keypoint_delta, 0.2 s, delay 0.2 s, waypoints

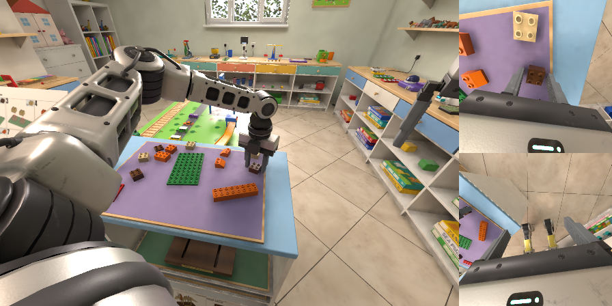R 315 145 199, 0 100 0, 76 0 -65, 110. L 86 379 448, 0 100 0, 87 0 -50, 46. Base. Head 40 36. Camera 407, 0 59 81, 100 0 0

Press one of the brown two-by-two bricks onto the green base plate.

R500500500 L497500500462500523542500477 B500500500 E499500
